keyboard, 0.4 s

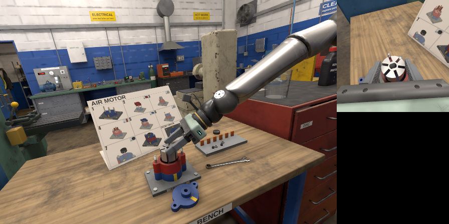R -24 254 448, -82 56 -7, -9 0 100, 55. Base. Camera 377, -3 29 96, 99 11 0

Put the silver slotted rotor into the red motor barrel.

> f10 x10
